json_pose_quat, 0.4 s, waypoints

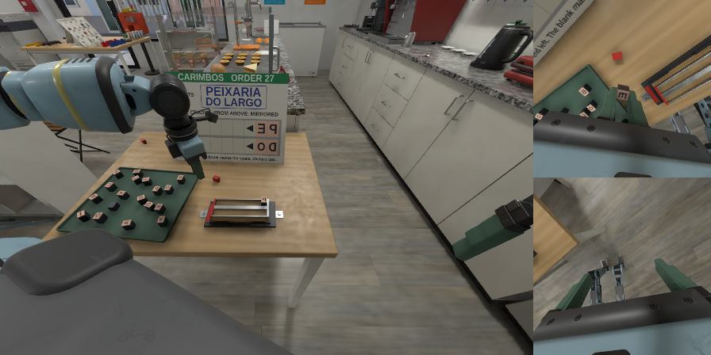R 400 -219 215, 0 0 -100, 0 -100 0, 110. L 468 362 92, 0 1 -100, -48 -88 -1, 19. Base. Camera 211 33 439, 64 29 -71, 41 -91 0
{"right": {"position": [0.400, -0.219, 0.215], "rotation": [0.002, 1.000, 0.000, -0.001], "gripper": 0.110}, "left": {"position": [0.468, 0.362, 0.092], "rotation": [0.004, -0.968, 0.250, 0.000], "gripper": 0.019}, "base": [0.000, 0.000, 0.000]}

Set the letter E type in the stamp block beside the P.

{"right": {"position": [0.400, -0.220, 0.214]}, "left": {"position": [0.470, 0.241, 0.093], "rotation": [0.002, -0.889, 0.457, -0.005], "gripper": 0.013}}
